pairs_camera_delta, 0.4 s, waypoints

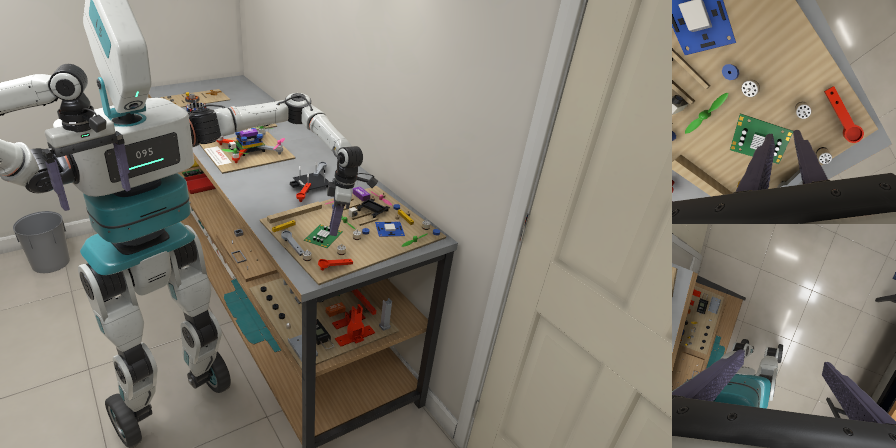R -546 -68 1211, -3 84 54, -74 35 -58, 128. L -8 14 1719, -20 82 53, 1 54 -84, 32. Base. Camera 1020, 3 -84 -54

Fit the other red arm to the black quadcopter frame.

R: position x=+0 y=+0 z=+0 rotation rx=+0.1 ry=+0.0 rz=+0.0 | L: position x=+11 y=+75 z=-88 rotation rx=+0.2 ry=-19.6 rz=-10.8 | base forward=+0 left=+0 turn_left=+0.0
